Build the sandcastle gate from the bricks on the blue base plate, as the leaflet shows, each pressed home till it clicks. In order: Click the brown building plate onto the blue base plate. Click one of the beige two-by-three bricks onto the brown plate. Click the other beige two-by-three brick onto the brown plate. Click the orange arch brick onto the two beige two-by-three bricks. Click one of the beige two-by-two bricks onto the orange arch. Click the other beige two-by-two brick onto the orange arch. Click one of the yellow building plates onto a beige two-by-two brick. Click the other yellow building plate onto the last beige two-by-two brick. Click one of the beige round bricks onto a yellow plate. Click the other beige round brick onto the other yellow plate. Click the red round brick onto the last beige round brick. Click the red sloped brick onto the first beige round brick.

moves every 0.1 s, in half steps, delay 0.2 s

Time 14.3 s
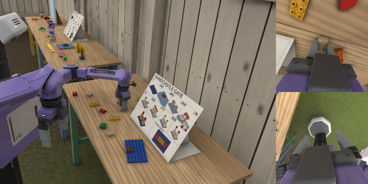C528 R436641421500600500472500404094e380592359 L487704576500600500445500584031e406655596

L500500500500500500490
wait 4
L499476497500498500500
L502454490500492500500
L506442466500484500500
L514450437502476501500
L522466406500470500500
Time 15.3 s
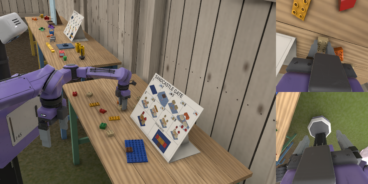C528 R436641421500600500472500404094e380592359 L488699575500600500443501582031e407654596

L526480384500466500500
L527492374498462499500
L527496369498462499500
L528498370498462499500
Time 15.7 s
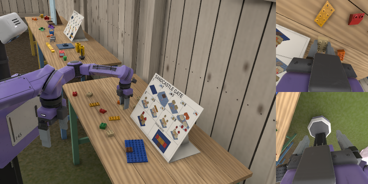C528 R436641421500600500472500404094e380592359 L491693559500600501429500570031e418646595

L527500369498462499500
L529500368498462499500
L528500370498460499500
L529498368498460499500
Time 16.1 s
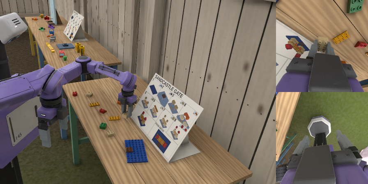C528 R436641421500600500472500404094e380592359 L496693539500600501416500554031e429639590

L529498368498460499500e583456418
L529500368498462499500e581462408
L528500370498462499500e574470403
L528500370498462499500
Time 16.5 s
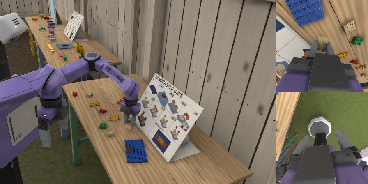C528 R436641421500600500472500404094e380592359 L501693513500600501404500529031e448628573

L528498370499462497500
L530502372499462497500
L528504378499464497500
L523514402498470499500e533502410
